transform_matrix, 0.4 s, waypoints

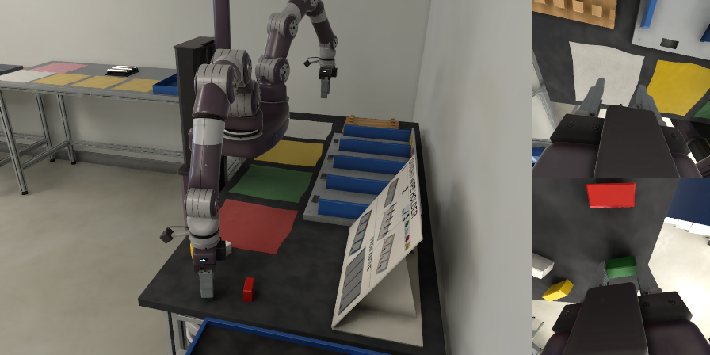R 114 -627 873, 0 1 -100, 33 -95 -1, 49. L 211 556 1035, 0 1 -100, 0 -100 -1, 58. Base. Camera 466 -1407 1567, -23 87 -44, 97 26 0
right matrix: 0.945 0.326 -0.001 0.114 0.326 -0.945 0.009 -0.627 0.002 -0.009 -1.000 0.873; gripper: 0.049
left matrix: 1.000 -0.002 0.002 0.211 -0.002 -1.000 0.007 0.556 0.002 -0.007 -1.000 1.035; gripper: 0.058
base: 0.000 0.000 0.000

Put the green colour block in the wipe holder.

right matrix: 0.953 0.304 0.000 0.126 0.304 -0.953 0.005 -0.593 0.001 -0.005 -1.000 0.925; gripper: 0.039
left matrix: 1.000 -0.002 0.001 0.211 -0.002 -1.000 0.006 0.556 0.001 -0.006 -1.000 1.035
